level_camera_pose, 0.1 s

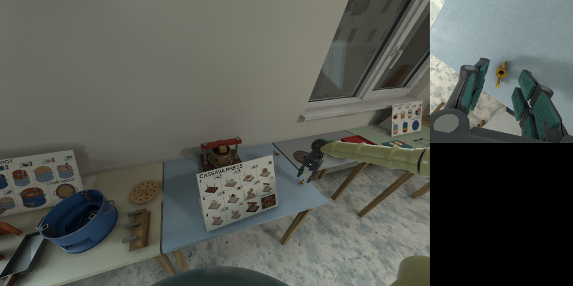R 564 701 594, 0 100 -2, -62 1 79, 47. Base. Camera 778, 0 60 80, 100 0 0
R641675399500600498438501579047 B500500500

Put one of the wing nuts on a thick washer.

R642681399500600498438501579047
